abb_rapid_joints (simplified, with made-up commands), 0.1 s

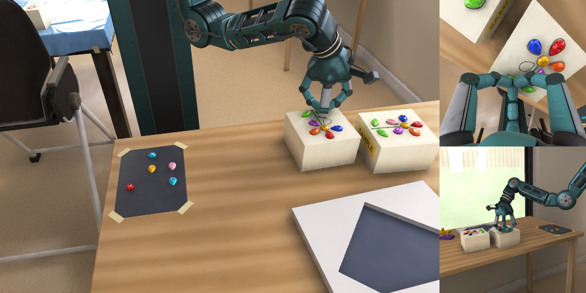R joints -34 27 86 32 -87 131, 447 316 838, 0 0 -100, -2 -100 0, 4, tips 0 -10 135, 9 5 136, -8 5 135. Torso joints 655. Base. Camera 1018 -75 1299, -74 18 -64, 28 96 -5
MoveAbsJ [-33.7,26.8,85.8,32.0,-87.4,130.6], v10, fine, tool0;
g_MoveTo 3.8;
Set_thumb [0.0,-10.4,135.3];
Set_index [9.5,5.5,135.6];
Set_middle [-8.0,4.6,135.5];
Set_torso [655.3];
Set_base [0.0,0.0,0.0];

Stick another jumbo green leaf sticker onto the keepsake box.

MoveAbsJ [-33.7,26.7,84.4,32.0,-86.4,129.9], v60, fine, tool0;
g_MoveTo 0.0;
Set_thumb [0.0,-8.7,134.3];
Set_index [5.5,3.0,132.9];
Set_middle [-3.9,2.1,132.8];
Set_base [0.1,0.0,0.0];
